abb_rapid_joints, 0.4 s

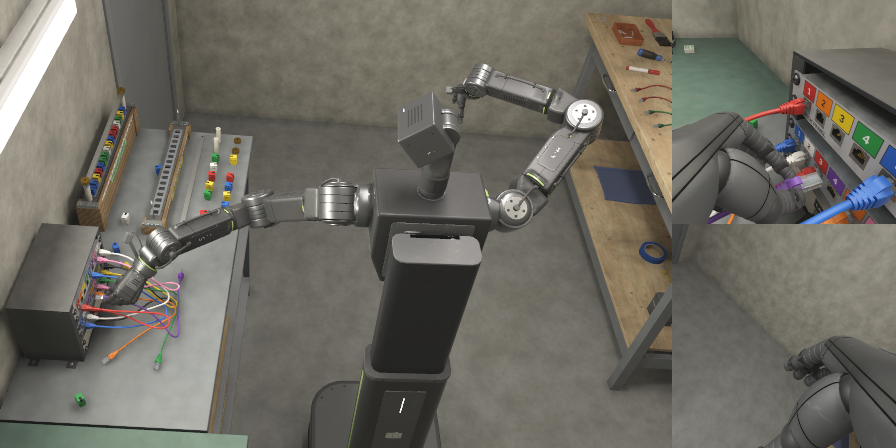R joints 127 44 -113 108 82 -68 65, 545 -159 354, 0 0 -100, 100 0 0, 81, tips 13 -10 103, 18 89 104, 3 90 105, -11 90 102, -24 88 86. L joints 44 34 112 92 -52 -44 57, -25 784 130, 9 69 -72, 99 -12 0, 3, tips 13 -28 104, 14 -48 105, 5 -38 53, -8 -35 47, -18 -35 43. Torso joints 813. Base. Camera -1159 343 1588, 70 -7 -71, -2 -100 8
T_ROB_R: MoveAbsJ [126.6,44.3,-112.6,108.0,82.3,-68.4,65.3], vmax, fine, tool0;
T_ROB_R: g_MoveTo 80.6;
T_ROB_R: Set_thumb [12.5,-10.3,103.3];
T_ROB_R: Set_index [17.8,89.0,104.3];
T_ROB_R: Set_middle [3.3,89.6,105.3];
T_ROB_R: Set_ring [-10.6,89.9,102.2];
T_ROB_R: Set_little [-23.7,87.8,85.8];
T_ROB_L: MoveAbsJ [43.6,34.4,111.6,92.1,-52.1,-43.8,57.1], vmax, fine, tool0;
T_ROB_L: g_MoveTo 2.7;
T_ROB_L: Set_thumb [12.8,-27.9,104.0];
T_ROB_L: Set_index [13.9,-48.1,105.2];
T_ROB_L: Set_middle [5.3,-38.2,52.5];
T_ROB_L: Set_ring [-8.2,-35.2,46.8];
T_ROB_L: Set_little [-18.2,-34.8,42.5];
Set_torso [812.9];
Set_base [0.0,0.0,0.0];

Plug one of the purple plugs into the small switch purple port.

T_ROB_L: MoveAbsJ [42.6,34.5,113.0,90.6,-52.0,-42.4,57.9], vmax, fine, tool0;
T_ROB_L: g_MoveTo 0.0;
T_ROB_L: Set_thumb [15.5,-49.0,95.7];
T_ROB_L: Set_index [17.2,-27.8,95.7];
T_ROB_L: Set_middle [5.3,-38.2,52.4];
T_ROB_L: Set_ring [-9.0,-36.0,46.9];
T_ROB_L: Set_little [-17.9,-34.9,42.5];
Set_base [0.1,-0.1,0.0];
